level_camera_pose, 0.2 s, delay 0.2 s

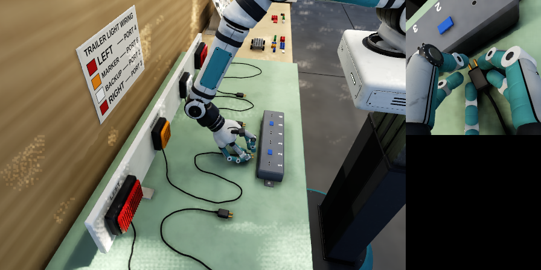R 157 676 652, 70 71 -13, -69 71 14, 34, tips 0 -23 144, 21 -7 143, 18 18 145, -18 19 145, -21 -7 143. Base. Camera 705, 0 67 74, 100 0 0
R539669413570571487431571514034t500500500i500500500m500500500r500500500l500500500 B500500500

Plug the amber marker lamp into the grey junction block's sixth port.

R539668413569571486431571514037t500497503i504498503m495504502r505504502l496498503
